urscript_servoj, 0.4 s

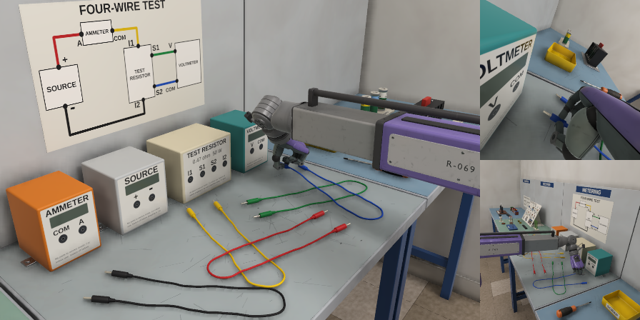R joints 30 87 187 -37 -84 103, 607 -443 19, 15 -8 -99, -59 -81 -3, 0, tips 18 37 105, 19 56 103, 7 32 76, -8 29 69, -17 30 59. Torso joints 628. Base. Camera 410 664 532, 26 -88 -40, -96 -28 0
servoj([0.5153, 1.5251, 0.187, -0.6395, -1.4660, 1.7969])
rq_move(255)
set_thumb([0.018, 0.037, 0.105])
set_index([0.019, 0.056, 0.103])
set_middle([0.007, 0.032, 0.076])
set_ring([-0.008, 0.029, 0.069])
set_little([-0.017, 0.030, 0.059])
set_torso([0.628])
set_base([0.000, 0.000, 0.0000])

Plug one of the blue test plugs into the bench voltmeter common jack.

servoj([0.5416, 1.5706, 0.174, -0.6308, -1.3569, 1.5682])
set_thumb([0.021, 0.060, 0.085])
set_index([0.025, 0.036, 0.086])
set_middle([0.007, 0.031, 0.072])
set_ring([-0.008, 0.028, 0.065])
set_little([-0.017, 0.031, 0.058])
